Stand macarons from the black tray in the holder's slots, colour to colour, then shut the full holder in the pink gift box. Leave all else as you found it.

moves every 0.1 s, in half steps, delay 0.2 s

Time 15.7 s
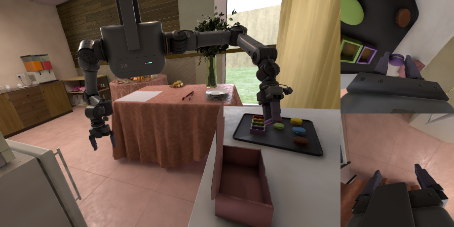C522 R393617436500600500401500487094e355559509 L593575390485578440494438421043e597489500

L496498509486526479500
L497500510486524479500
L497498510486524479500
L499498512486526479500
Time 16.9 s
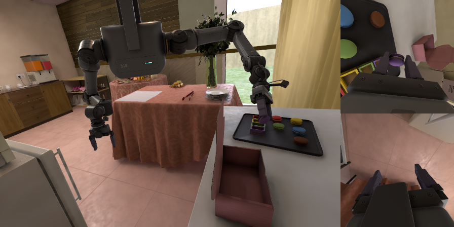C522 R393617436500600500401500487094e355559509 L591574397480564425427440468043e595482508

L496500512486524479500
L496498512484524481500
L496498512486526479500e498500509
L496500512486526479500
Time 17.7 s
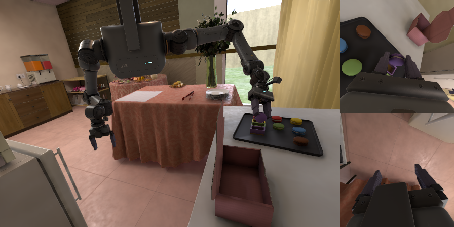C522 R393617436500600500401500487094e355559509 L589575402468554422407467516043e595482509

L496512505486526479500
L496512505486526479500
L498512503486524479500
L498510503487524480500
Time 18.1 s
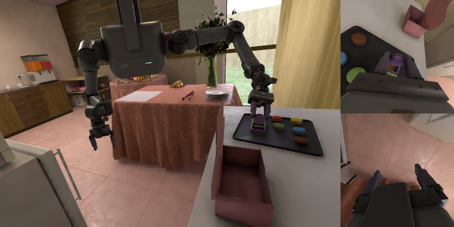C522 R393617436500600500401500487094e355559509 L589577403462551423407483534043e595484507

L498510503489520484500
L498508503493514490500
L500506503496510492500
hold
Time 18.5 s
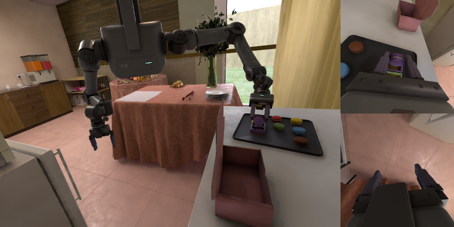C522 R393617436500600500401500487094e355559509 L588579404457550425413498549043e596486505

hold
L498500499500500500500
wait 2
L502504501
L500510503
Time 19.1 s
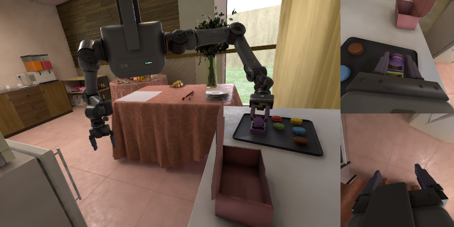C522 R393617436500600500401500487094e355559509 L588579404456550425414500550043e596486505

L499518502
L500522500
L501522498
L500518500
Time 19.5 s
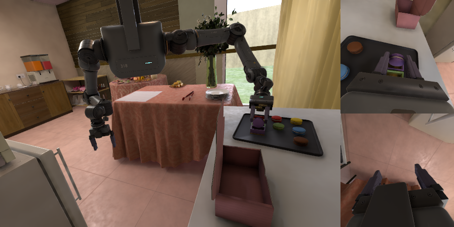C522 R393617436500600500401500487094e355559509 L588582404456550425414500550043e596488503

L502514501
L502510501500500500510
hold
hold
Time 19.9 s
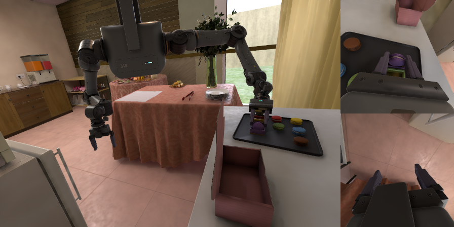C522 R393617436500600500401500487094e355559509 L588586404456550425414500550043e596490502

hold
hold
hold
hold
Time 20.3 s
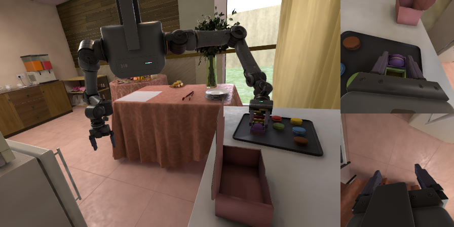C522 R393617436500600500401500487094e355559509 L588586404456550425414500550053e596491502

hold
hold
hold
hold
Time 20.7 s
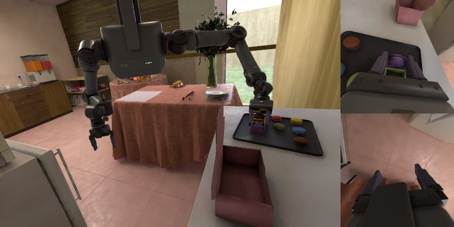C522 R393617436500600500401500487094e355559509 L588586404456550425414500550053e596491502

hold
hold
hold
hold
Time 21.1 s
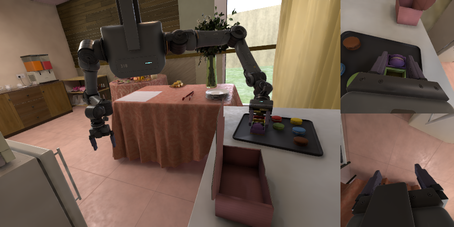C522 R393617436500600500401500487094e355559509 L588586404456550425414500550053e596491502

hold
hold
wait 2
L502494504
L506488509
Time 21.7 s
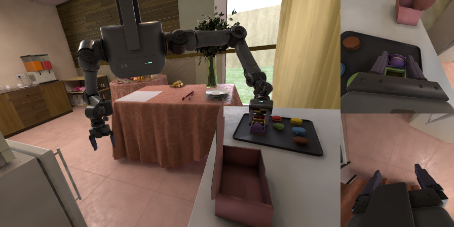C522 R393617436500600500401500487094e355559509 L588586404456550425414500550053e596491502

L511482516498504496500
L513478520498510493500
L514476521497518490500
L516478519496524485500
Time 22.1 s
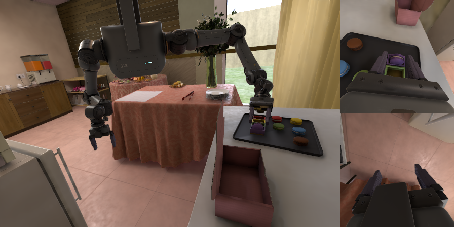C522 R393617436500600500401500487094e355559509 L590582408454551427417503555053e596487504

L514484518494526481500
L514486515496526479500
L515488514497526478500
L513490512495526476500
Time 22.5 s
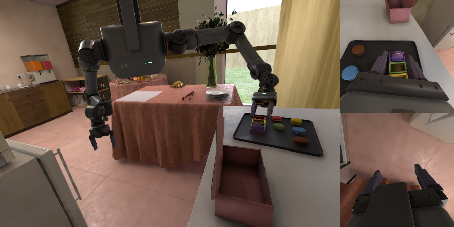C522 R393617436500600500401500487094e355559509 L593578411449555434428515568053e596484506

L514492511495526474500
L514494511496524472500
L514494508497522470500
L514496508497520470500
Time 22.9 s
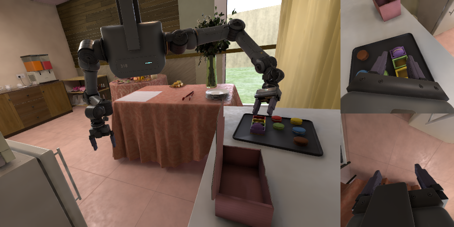C522 R393617436500600500401500487094e355559509 L597576414449564443450532580053e595480506

L515498506500518470500e498490506
L515500504500516470500e498490506
L514500501500516467500
L514502501502516467500
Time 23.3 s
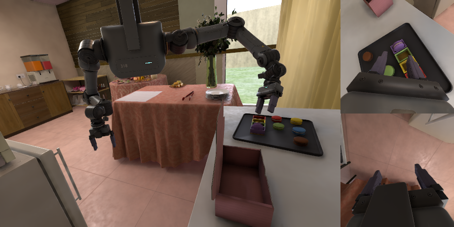C522 R393617436500600500401500487094e355559509 L600576415457573448467541585053e595478506

L514502501503514470500e498476493
L513502500502512471500e495458476
L514504498503510470500e492442464
L512506497505510466500e490440450
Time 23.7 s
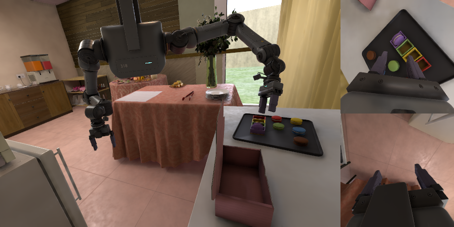C522 R393617436500600500401500487094e355559509 L603576415470583453488546588053e594471504

L512506494505510466500e488444446
L512506494507510468500e485450444
L512506494508508466500e483456440
L510508493508508466500e483464440
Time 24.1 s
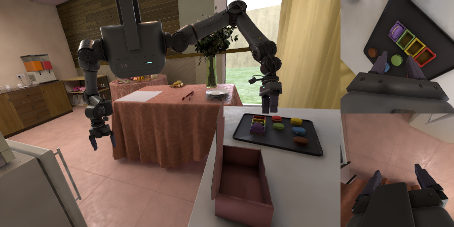C522 R393617436500600500401500487094e355559509 L606578414491591459508542590053e592459492

L512508494511508466500e483472442
L512508494512508467500e483480442
L510508493514508468500e483486442
L512508491514506468500
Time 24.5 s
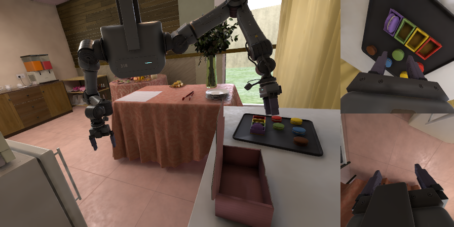C522 R393617436500600500401500487094e355559509 L609580412513593467524530592053e588453479

L510508490514506468500
L509510492514506468500
L509508492516504469500
L509506492515504474500
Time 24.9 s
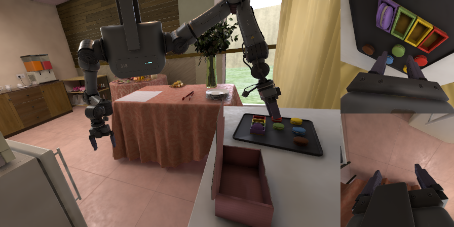C522 R393617436500600500401500487094e355559509 L611582410534591476533513593053e584452466

L506506492510504480500
L504504495508502486500
L501502498
L500500500501500498500
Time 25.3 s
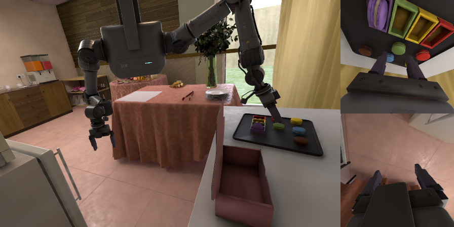C522 R393617436500600500401500487094e355559509 L612583409546587482536500593053e579454454

hold
hold
L500508500
L500518500
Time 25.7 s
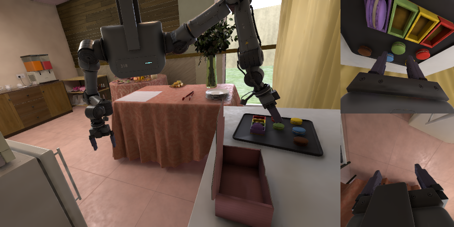C522 R393617436500600500401500487094e355559509 L612583409546587482536500593053e579454453

L500528500
L500536500
L500534500
L499528502
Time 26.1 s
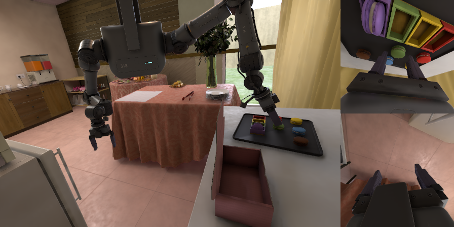C522 R393617436500600500401500487094e355559509 L612590409546587482536500593053e580458451

L500518500
L500510500
hold
L500502500
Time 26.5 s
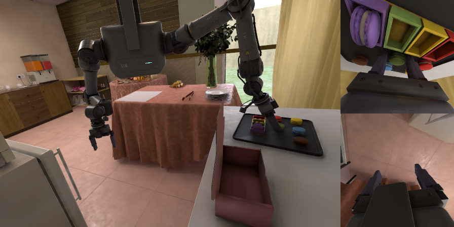C522 R393617436500600500401500487094e355559509 L612593409546587482536500593053e580462449

L500500500500500500489
L500500500
hold
hold
hold
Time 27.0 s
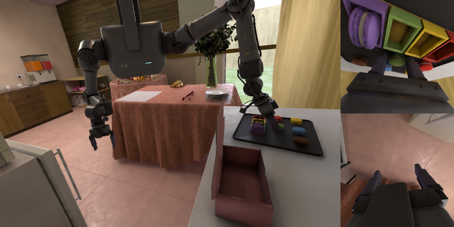C522 R393617436500600500401500487094e355559509 L612593409546587482536500593048e580462449

hold
L500494500
L500484500500498503500
L498474499497496508500
L497468500496492512500
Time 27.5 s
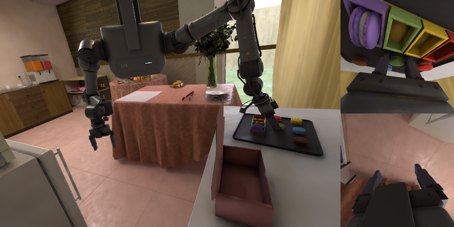C522 R393617436500600500401500487094e355559509 L612592409546587482536501593043e580461450

L497464500494488518500
L494464501493484522500
L492466501491482526500
L492468501490480527500
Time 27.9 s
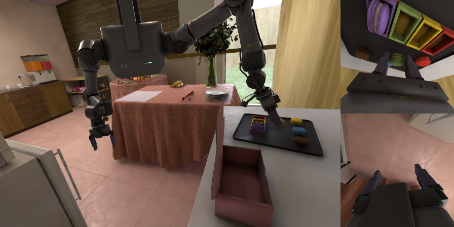C522 R393617436500600500401500487094e355559509 L611584409536592481527509596043e583455459

L492472501491480528500
L490474500491482528500
L487480500490482527500
L486486502490480527500
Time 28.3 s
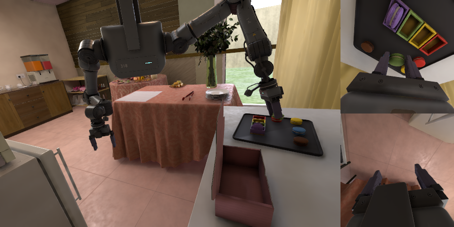C522 R393617436500600500401500487094e355559509 L609578409521596479511519598043e586452471

L486492502491480528500
L483496502490480530500
L483498502488480529500
L485498504490480527500
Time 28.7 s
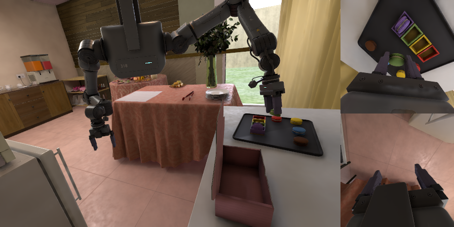C522 R393617436500600500401500487094e355559509 L606575409503596474492527596043e589455481

L485498504491482528500
L483498502491482528500
L483498502491480528500
L485498504488480529500
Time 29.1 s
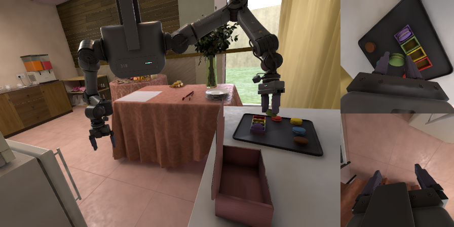C522 R393617436500600500401500487094e355559509 L602575410485592465469530590043e592460489

L485498504488480529500
L485498504490482527500
L485498504491482528500
L485498504491480528500
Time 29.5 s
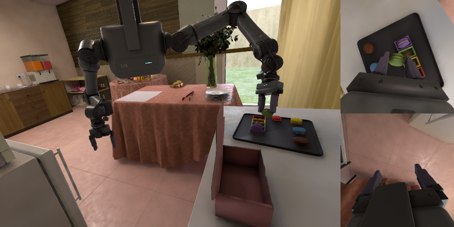C522 R393617436500600500401500487094e355559509 L599574411473585455451528583043e593464496

L485500504490480527500
L486500505488480529500
L489502504488480529500
L490508503491480528500
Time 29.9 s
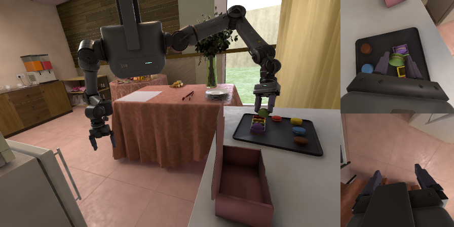C522 R393617436500600500401500487094e355559509 L595574412462573443432520571043e594468501

L492514501491482528500
L497516500490482527500
L499516502491482526500
L499514502492484521500
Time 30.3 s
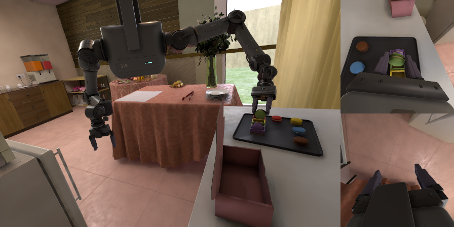C522 R393617436500600500401500487094e355559509 L593577412457560432420509559043e595475503

L497510500492488517500
L500508500496492512500
hold
L500500500
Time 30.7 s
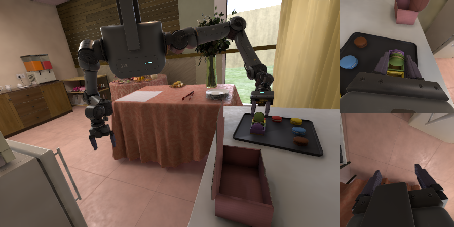C522 R393617436500600500401500487094e355559509 L593579412456550425414500551043e596481503

hold
hold
L500506500
L500512500
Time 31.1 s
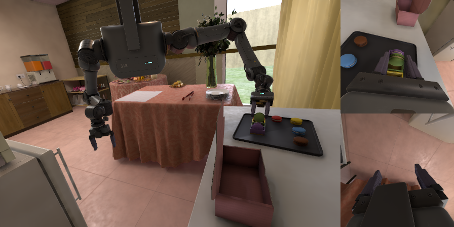C522 R393617436500600500401500487094e355559509 L593579412456550425414500550043e596481503

L500518500
L502520501
L500522500
L500520500
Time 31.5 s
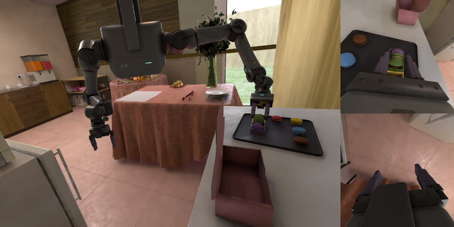C522 R393617436500600500401500487094e355559509 L593582412456550425414500551043e596484502

L501514498
L500510500500500500510
hold
hold
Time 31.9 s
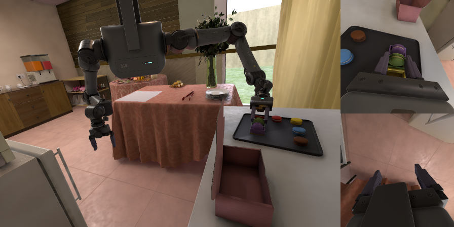C522 R393617436500600500401500487094e355559509 L593586412456550425414500551043e596487502

hold
hold
hold
hold
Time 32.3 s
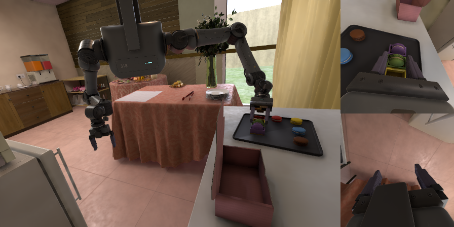C522 R393617436500600500401500487094e355559509 L593586413456550425414500551053e596487502

hold
L503494502
L507488508
L510484513502502497500
L515484516504504491500
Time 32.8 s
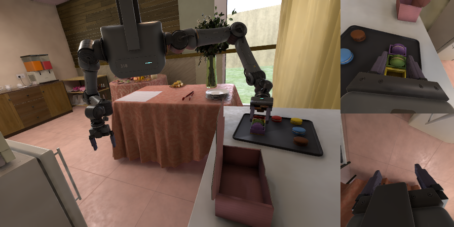C522 R393617436500600500401500487094e355559509 L594584414456551426414500551053e596485502

L520486513509508484500
L524492508513512480500
L526498505515514476500
L528502503516516475500
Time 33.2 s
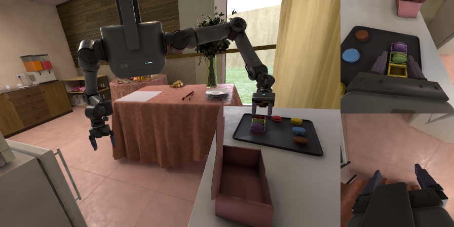C522 R393617436500600500401500487094e355559509 L598582416458559431417506556053e596479503

L527502500518516473500
L529502502518516473500
L529502502516516472500
L529502502516516472500
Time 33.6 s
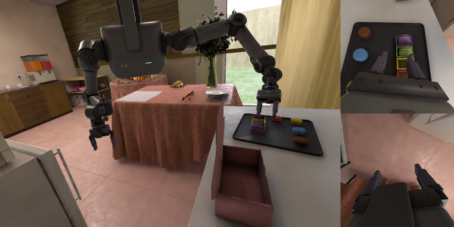C522 R393617436500600500401500487094e355559509 L605582416465577446428515568053e595474501

L528502503518516473500
L528502503518514473500
L529500502516514472500e501500486
L529500502516516472500
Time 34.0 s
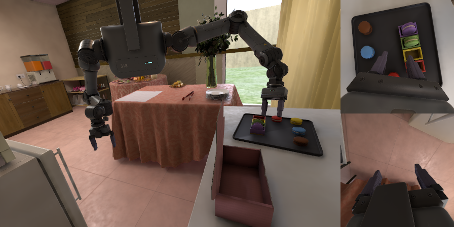C522 R393617436500600500401500487094e355559509 L611583417475588459439519577053e595472497

L529502502518516473500
L529502502518516473500
L530502500516516472500
L530500500516514472500
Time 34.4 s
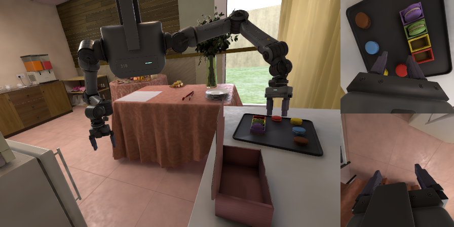C522 R393617436500600500401500487094e355559509 L617583417491596472453520586053e595473493

L530500500516514472500
L530500500516516472500
L528500499516516472500
L528500499515514474500
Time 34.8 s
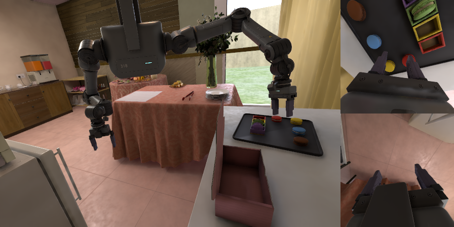C522 R393617436500600500401500487094e355559509 L625583417512598486470517594053e595470485

L528500499516514475500
L530498500516514472500
L530498497516516472500
L528498496516516472500
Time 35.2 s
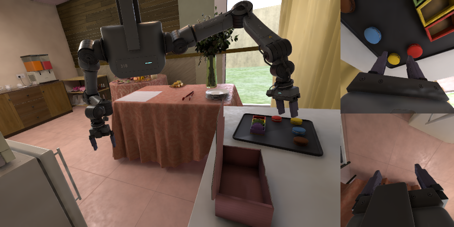C522 R393617436500600500401500487094e355559509 L631583417528596494482511598053e592466473

L525498496514514475500
L522498497513512480500
L518498499509508484500
L510500500506504489500
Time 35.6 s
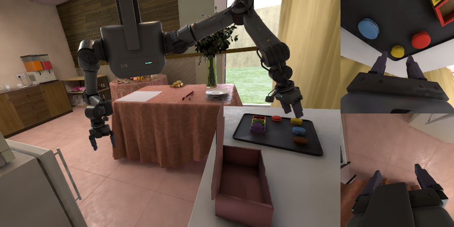C522 R393617436500600500401500487094e355559509 L637583416547588501495501600053e588465463

L504500501502502494500
hold
hold
hold
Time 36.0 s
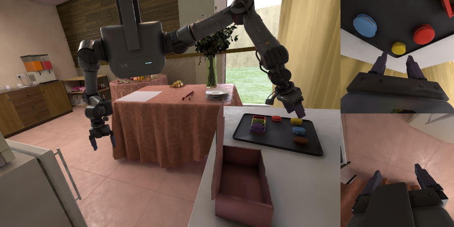C522 R393617436500600500401500487094e355559509 L638583416550587502496500600053e587465460

L500508500
L500518500
L500528500
L499534502
L500534500
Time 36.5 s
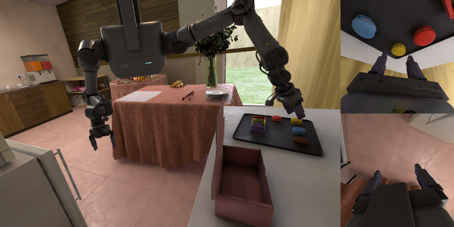C522 R393617436500600500401500487094e355559509 L638587416550587502496500600053e587467458

L500528500
L500518500
L501510498
hold
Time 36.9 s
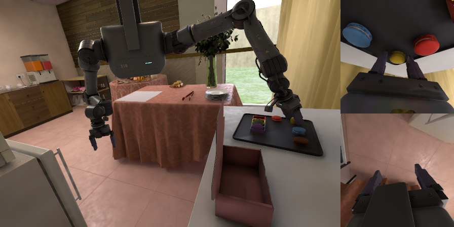C522 R393617436500600500401500487094e355559509 L638593417550587502496500600053e587471456

hold
L499500502500500500489
L499500502
hold
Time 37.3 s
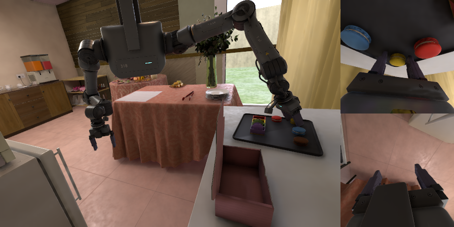C522 R393617436500600500401500487094e355559509 L638593417550587502496500600053e587472456

hold
hold
hold
hold
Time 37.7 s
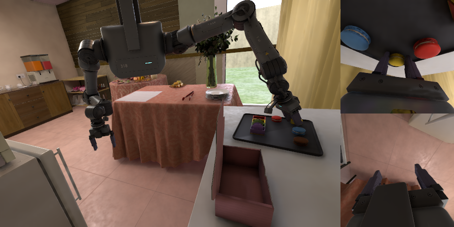C522 R393617436500600500401500487094e355559509 L638593417550587502496500600043e587472456

hold
L500492500
L500484500499498504500
L498474499496496509500
L496464499492494511500e513480542
L492460501490490517500
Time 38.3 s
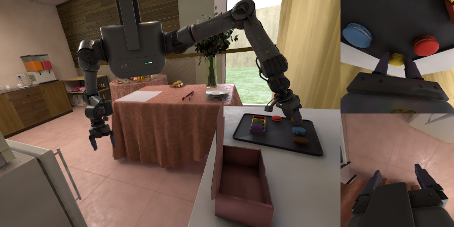C522 R393617436500600500401500487094e355559509 L637589416546589500494503600043e588469458

L486462502488486523500e508472549
L482462501485484526500e505472544
L480464500484484528500e508480553
L476470502483484530500
